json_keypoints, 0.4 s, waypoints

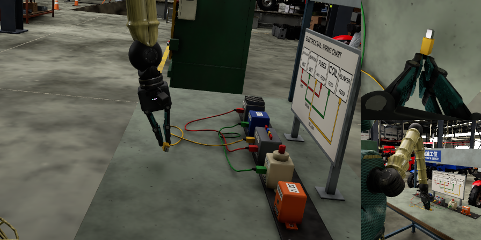R 632 -221 69, 27 -8 -96, -93 24 -28, 7. Camera 283 -1232 477, 34 88 -32, 94 -33 9
{"arm": {"points": [600.0, -211.3, 184.4, 644.5, -224.4, 72.9, 619.6, -218.0, 65.4]}}

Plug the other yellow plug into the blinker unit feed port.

{"arm": {"points": [646.7, -293.3, 200.1, 650.1, -296.1, 79.7, 630.3, -299.7, 80.9]}}
